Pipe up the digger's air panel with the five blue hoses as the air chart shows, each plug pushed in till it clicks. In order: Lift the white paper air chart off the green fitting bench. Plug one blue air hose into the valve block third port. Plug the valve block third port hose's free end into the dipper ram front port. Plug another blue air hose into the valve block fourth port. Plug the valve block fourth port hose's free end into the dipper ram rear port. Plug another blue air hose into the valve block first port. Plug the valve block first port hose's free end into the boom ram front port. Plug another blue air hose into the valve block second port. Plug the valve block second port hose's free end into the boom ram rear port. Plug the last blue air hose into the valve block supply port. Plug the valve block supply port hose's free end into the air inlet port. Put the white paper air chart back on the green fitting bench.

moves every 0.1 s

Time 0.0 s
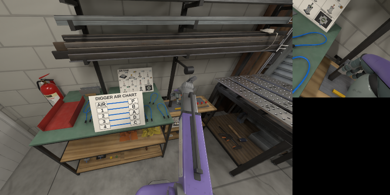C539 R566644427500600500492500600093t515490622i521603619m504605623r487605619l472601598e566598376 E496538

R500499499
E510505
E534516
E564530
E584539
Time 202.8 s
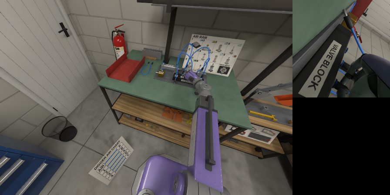C550 R594626421541511591410491542000t517537604i519558605m507532570r492529563l482531556e590619341 E520550

hold
R501505500
R501501500
R501498500
R501497500
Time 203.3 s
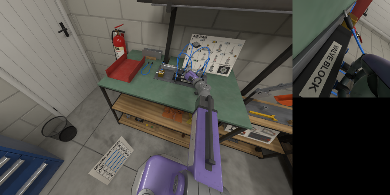C550 R593626421541511591410491542000t516537604i519558604m507532570r492529563l482531556e589619341 E520550

R501496500
hold
hold
Rt503518487i504482487
hold
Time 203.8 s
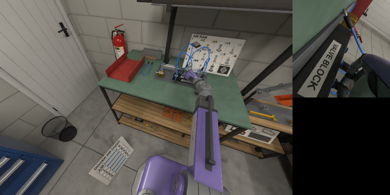C550 R595622421540511591409491541000t517537604i519558603m507532570r492529563l482531556e591615341 E520550

R500499499
hold
hold
hold
hold
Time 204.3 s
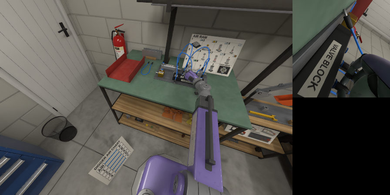C550 R593626421541511591410491542000t517537604i519558604m507532570r492529563l482531556e589619341 E520550

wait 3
Rt503518488
Rt501509495i501491495
Rt501500500i500501500r500501500l500501500
Rt500499500r500500499l500500499
Rr500500499l500499500
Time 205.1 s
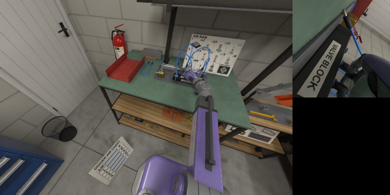C550 R593626421541511591410491542000t516536605i519560604m507532570r492529563l482531556e589619341 E520550

Rt500499500i500500499r500499500l501500500
Rt500498499i500501500m500500501r500500501l500500501
Rt500494500i499505501m500500503r500500503l500500502
Rt501492501i499507501m500502508r500499505l500499505
Rt501495501i499505501m500502509r500501508l500500509
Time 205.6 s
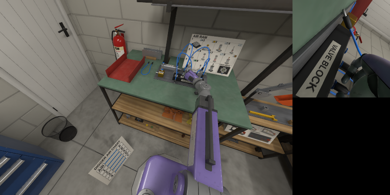C550 R593626421541511591410491542004t517531604i518566605m507533576r492528567l482530559e589619341 E520550

Rt501496500i499501500m499503509l500501510
Rt501496500i500499500m499502508r500501505
Rt501496500m500501503r499501503l500502506
Rm500501503r499501503l501501503
Rm500501503r500501503l500501502
Rt501496501r500501502l501501502
hold
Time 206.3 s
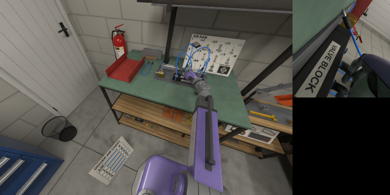C550 R593625421541511591410491542006t517530603i518566605m506536586r492531577l482532569e589619341 E520550

R502499498
R501497495t501495502l500500501
R498494491
R494491486
R489485483498498501500t500502500
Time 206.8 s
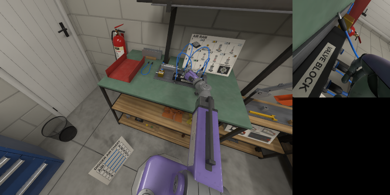C550 R591623417541511591410491542010t518526605i518566605m506536586r492531578l481532570e587617337 E520550

R485478481495495503500t499504499
R481472480490491504500
R478471478483489506500
R480481473475491507500t500501500
R486497468470494507500
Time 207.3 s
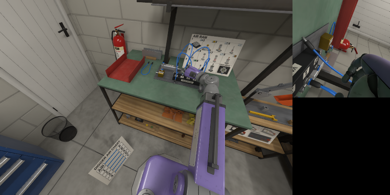C550 R580612406526537589405492531006t517530604i518566605m506536586r492531578l481532570e585598331 E520550

R494510467469498506500
R500519469472502505500
R502520475478504503500
R503516484486503501500
R502510491492502501500
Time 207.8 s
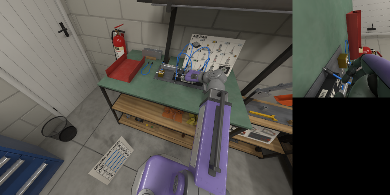C550 R579622391524572565406499535006t518530604i518566605m506536586r492531578l481532570e585590329 E520550

hold
hold
R500499500t500499500
R498500503498499500500t500498500i500502500
R495500508496497501500
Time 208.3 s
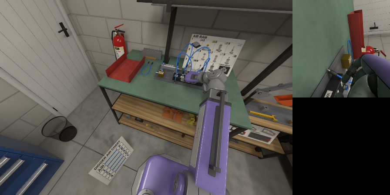C550 R579623391523575562406500535007t518529604i518566605m506536586r492531578l481532570e585590330 E520550

R490501515494495502500
R485501522491494503500
R479502528487492504500i499500500
R476502532485490504500
R477501530486490504500
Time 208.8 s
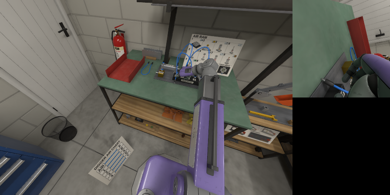C550 R569625403512587548403501523009t518528604i518568605m506536586r492531578l481532570e584586353 E520550

R481500524488492503500
R486499517491495502500
R492499510495497501500
R497499503
hold
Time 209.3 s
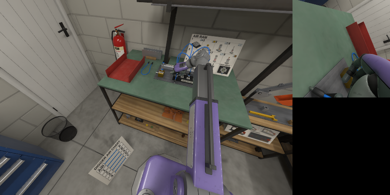C550 R564622412505593535401501513009t518528604i517568605m506536586r492531578l481532570e584580370 E520550

hold
hold
R501503498502500502500
R501510497504500503500
R501518496506501504500
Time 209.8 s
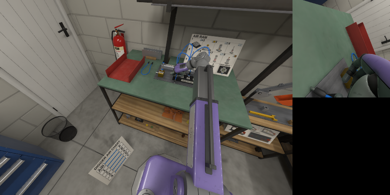C550 R562628411503592538401498514009t518528604i517568605m506536586r492531578l481532570e583586368 E520550

R501525495508501505500
R501525497508501505500
R501521500506500504500
R501515504504500502500
R501509506
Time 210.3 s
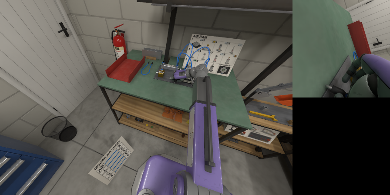C550 R562639411497587549402489514009t518528604i517568605m506536586r492531578l481532570e585600362 E520550

R501505506
R501502504
R500500501
hold
hold
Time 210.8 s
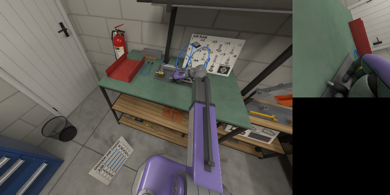C550 R562641413497587549402489514009t518528604i517568605m506536586r492531578l481532570e585602364 E520550

R501499499
Rt500502500i500498500
R501500500t500505500i501495499
R500501500
Ri501495499
Ri501496500
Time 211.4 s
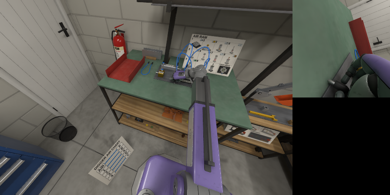C550 R562642414497587549402489514001t518533604i519562604m506536586r492531578l481532570e585602364 E520550

Rt500501500i500496500
Rt500502500i500496499
Rt500501500i500499500
Rt501508496i502492495m500499498r500499498l501500499
Rt501516491i503485490m500498496r500499496l502499496
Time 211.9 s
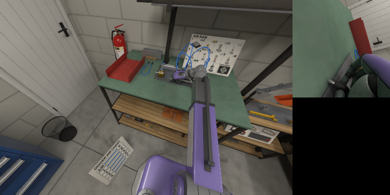C550 R562642414497587549402489514000t518535604i519558604m506536585r492531577l482532570e585602364 E520550

Rt502521487i504481485m500498496
Rm500498496r500499496l502499496
Ri503482486m500498496r500499496l502500496
Rm500499496r500499496l501499496
Rm500499496r500499496l501499496
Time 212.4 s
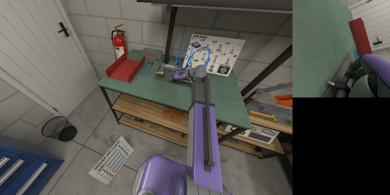C550 R562642414497587549402489514000t516536604i520558603m506533579r492529572l483530563e585602364 E520550

Rt504520487m500499496r500499496l501499496
Ri504481486m501499496r500499496
Rm501499496r500499496
R501498499m500500496r500499496l500501499
R501495499
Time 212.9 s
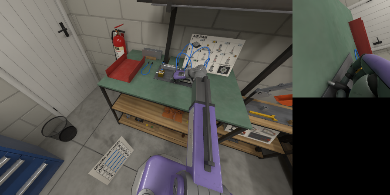C550 R563641414497587549402489514000t516536604i519558604m507532573r492528567l484530558e585602364 E520550

R500491498
R496484494498503497500m500501498r500501498l500501499
R492477487495506494500
R488473478492511490500
R485471474490516487500m500500499r500501497
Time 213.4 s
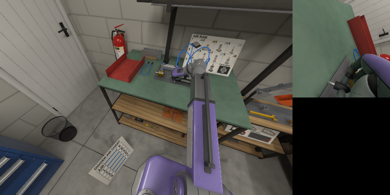C550 R561628407513591540404502526000t516536604i519558604m507533570r492529565l483531557e579588360 E520550

R486472477491521484500
R490477487494524483500
R493482505498526481500
R495484522502527480500
R494483534508526480500
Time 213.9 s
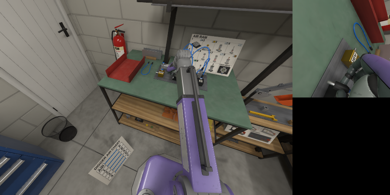C550 R556620408556581519432532566000t516536604i519558603m507533570r492529564l483531556e552578358 E520550

R491480540513523480500
R487478542516519481500
R485478542517515484500
R487484545517511487500
R490491548516508489500
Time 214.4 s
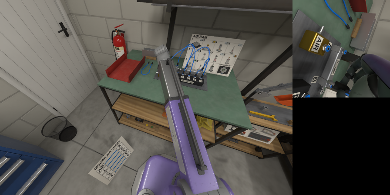C550 R551610431581556516465524591000t516536604i519558603m507533570r492529564l483531556e528578373 E520550

R492498551515505491500
R492504553514503492500
R491507553513501493500
R489509551512500494500
R491511544511499495500
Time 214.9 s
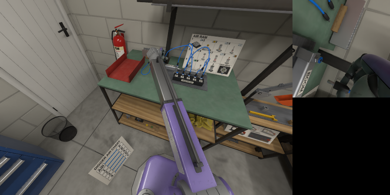C550 R548608459588541523472506596000t517536604i519558603m507533570r492529564l483531556e519585395 E520550

R493514535509498496500
R498516523506498497500
R501516513503498498500
R503511506
R503507502
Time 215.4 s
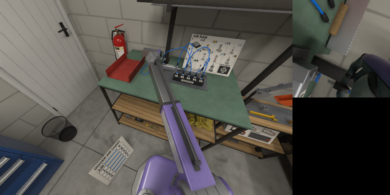C550 R547615469589536528470500595000t517536604i519558603m507533570r492529564l483531556e517596404 E520550

hold
R501500499
hold
R501499499
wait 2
R501498498
R501497498
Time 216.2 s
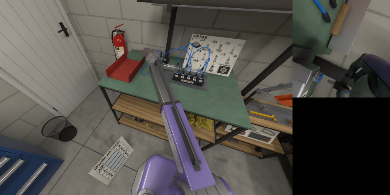C550 R548616469589536528470500595000t517536604i519558603m507533570r492529564l483531556e518597404 E520550

hold
hold
hold
hold
hold
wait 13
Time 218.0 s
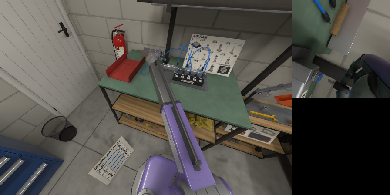C550 R548616469589536528470500595000t517536605i519558603m507533570r492529564l483531556e518597404 E520550

hold
hold
hold
hold
hold
Rt502520485
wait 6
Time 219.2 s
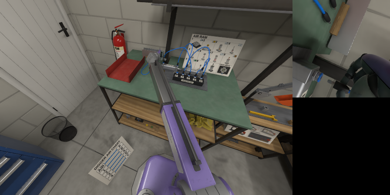C550 R548616469589536528470500595000t517536604i519558604m507533570r492529564l483531556e518597404 E520550

hold
hold
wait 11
R501502499502500497500
R501505499503501495500
R501507499503501496500
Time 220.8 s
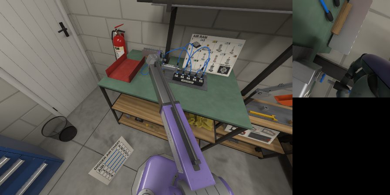C550 R548617469591531528471498596000t517536604i519558604m507533570r492529564l483531556e517600404 E520550

R501507499502500498500
R500506499
R500504499500500499500
hold
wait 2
R501501499
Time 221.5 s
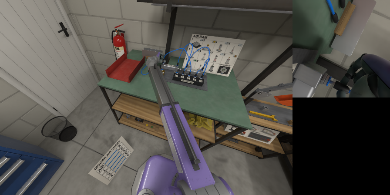C550 R546624469591529528471498596000t516536604i519558604m507533570r492529564l483531556e515607404 E520550

R502503499
R502505498
R502505498
R502505498
R502507498
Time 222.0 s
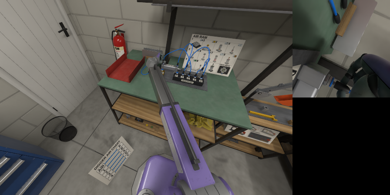C550 R546625469591530529471497596000t516536604i519558604m507533570r492529564l483531556e515609403 E520550

R502507499
R502508499
R502507499
R501506499
hold
hold
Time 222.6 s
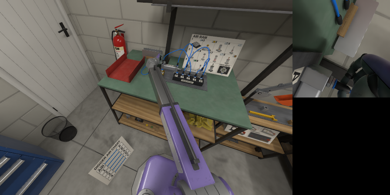C550 R546627469591530529471497596000t515537604i519558604m507533570r492529564l483531556e515610404 E520550

R501502499
R501499499
R501498499
R501497499
hold
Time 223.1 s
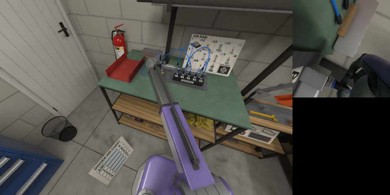C550 R548622469591530529471498596000t516537604i519558604m507533570r492529564l483531556e517606404 E520550

hold
R501497499
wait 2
Rt501511494i502489494r500500499
Rt499500500i500501500r500500499
Rt500499500r499500500
Rr499500500
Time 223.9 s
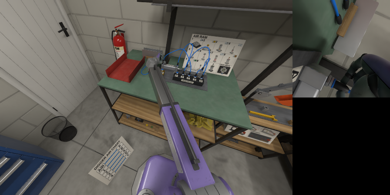C550 R548622469591529529470498596000t517535605i519560604m507533570r492529564l483531556e517606403 E520550

Rt500499499i500500499r500500499
Ri500501500r500500499
Rt499495500i499504500m500500501r500500501l500500501
Rt499491499i499508501m500502505r499501505l500499505
Rt500493500i499507501m500501510r499500506l500500509
Rt501498500i499503501m500500510r500500504l500501510
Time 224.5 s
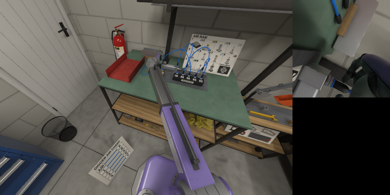C550 R548622469591529529471498596009t516527604i518568605m507534575r492529569l482531561e517605404 E520550

Rt501501500m499502509r500500506
Rr500500505
Rm500503504r499501503
R500498499m500501503r499501502l500501502
Rr500501502l500501502
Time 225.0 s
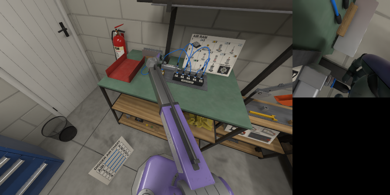C550 R548622469591529529471498596010t517528604i517568605m506536585r491530576l482532568e517605404 E520550

Rm500500502r500501502
hold
Rl500500501
R499498498
R496497497
R491495496l501500501
R486493494
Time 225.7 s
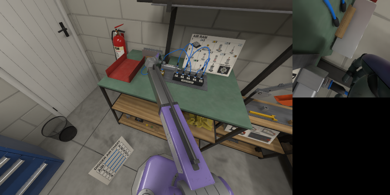C550 R545621468591529529470498596009t517528604i517568605m507536587r491531578l482532570e515605403 E520550

R480489492
R474484491
R469479490
R467477488
R467475488
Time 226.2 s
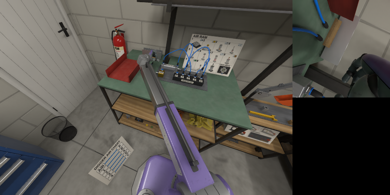C550 R529612463591529529470498595009t517528604i517568605m507536587r491531578l482532570e502597399 E520550

R470476489
R476481491
R484487494
R491492496
R497496498
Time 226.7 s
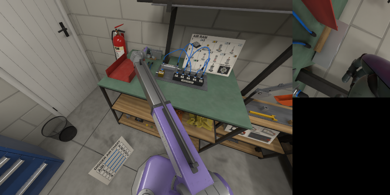C550 R518608460591529528471498596009t517528604i517568605m507536587r491531578l482532570e490594396 E520550

hold
hold
R502502497501501504500
R502506494501502510500
R502512490501504518500
R502518486502506525500
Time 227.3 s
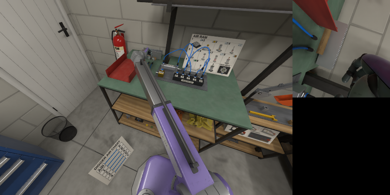C550 R518612458587542526475493596009t517528604i517568605m507536587r491531578l482532570e492593394 E520550

R500522482503509532500
R498523479502511536500
R495521478501512538500
R492519477500513537500
R490516477499514537500
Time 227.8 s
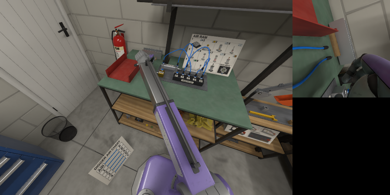C550 R514626447548587514504481598009t517528604i517568605m507536587r491531578l482532570e500590388 E520550

R488514477499514536500
R487510479498513532500
R488506481497512527500
R492503486498508520500
R495501491498505513500
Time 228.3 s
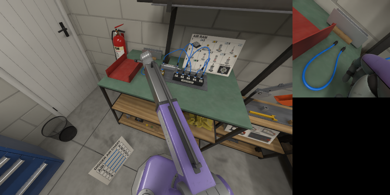C550 R506632436498600507534494594009t517528604i517568605m507536587r491531578l482532570e508589382 E520550

hold
R500499498
R500499499500500500500
hold
hold
R498501500
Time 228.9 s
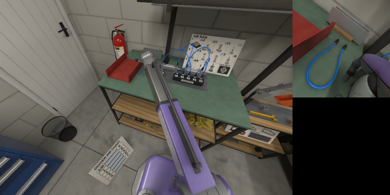C550 R505633435493600506536497593009t517528604i517568605m507536587r491531578l482532570e509589381 E520550

R494504502
R489509505
R485512507
R483515507
R484516507
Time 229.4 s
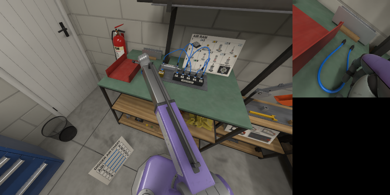C550 R498639439493600505536498593009t517528604i517568605m507536587r491531578l482532570e503594385 E520550

R489513505
R494512502
R499510500
R501508500
R501506499
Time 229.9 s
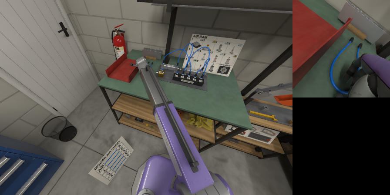C550 R495645440493600505536497593009t517528604i517568605m507536587r491531578l482532570e500599386 E520550

R500504499
hold
hold
Rt500503500i500497499
Rt501505500i501495499
hold
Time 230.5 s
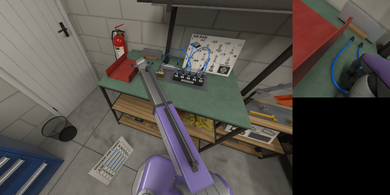C550 R495646440493600506536497593006t517530603i518566605m507536587r491531578l482532570e500600387 E520550

Ri500496500
Ri500496500
Rt500501501i501496500
Rt500502501i501495499
Rt500503501i501495499
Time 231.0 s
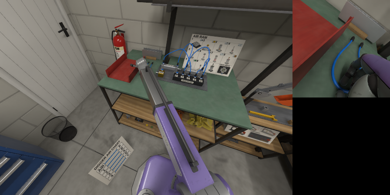C550 R495646440493600506536497593000t518533604i519559604m507536587r491531578l482532570e500600387 E520550

Rt500504501i501495499
Rt500504500i501495499
Rt500504500i500497499
Rt500503500i500496498
Rt500504500i501495498
